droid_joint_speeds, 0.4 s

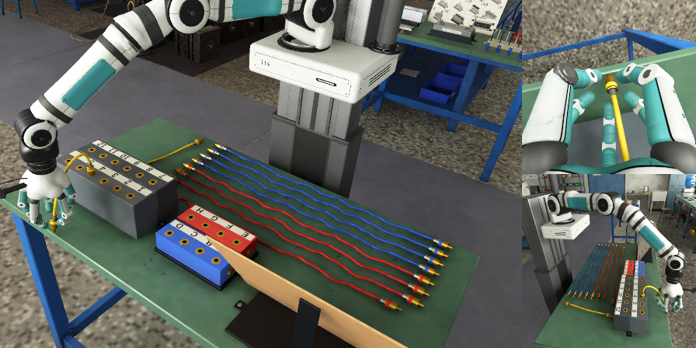R joints 22 80 48 -7 49 137, 719 -293 62, 1 -11 -99, -91 -42 3, 42, tips 0 -29 147, 27 -9 147, 17 23 147, -17 23 147, -28 -9 146. Torso joints 862. Base. Camera 1140 568 798, -70 -44 -57, -57 82 6

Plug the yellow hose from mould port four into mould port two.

[0.02, 0.09, -0.06, 0.00, -0.04, -0.01, 0.73, 0.000, 0.000, 0.000, 0.000, 0.000, 0.000, 0.000, 0.000, 0.000, 0.000, 0.000, 0.000, 0.000, 0.000, 0.000, 0.000, 0.000, 0.000, 0.000]
